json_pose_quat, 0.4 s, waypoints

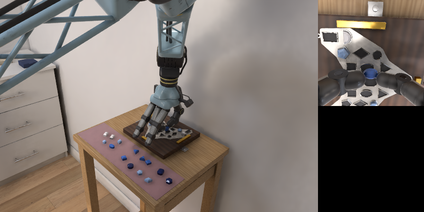R 811 49 924, -1 0 -100, -99 14 1, 14, tips 0 -20 158, 30 115 164, 0 17 160, -30 118 163. Camera 155 -405 1449, 70 53 -48, 61 -79 3
{"arm": {"position": [0.811, 0.049, 0.924], "rotation": [0.004, 0.656, -0.755, -0.003], "gripper": 0.014, "thumb": [0.000, -0.020, 0.158], "index": [0.030, 0.115, 0.164], "middle": [0.000, 0.017, 0.160], "ring": [-0.030, 0.118, 0.163]}}

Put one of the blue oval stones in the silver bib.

{"arm": {"position": [0.817, 0.048, 0.923], "rotation": [0.001, 0.656, -0.754, 0.002], "gripper": 0.011, "thumb": [0.000, -0.020, 0.157], "middle": [0.000, 0.015, 0.159], "ring": [-0.030, 0.120, 0.162]}}
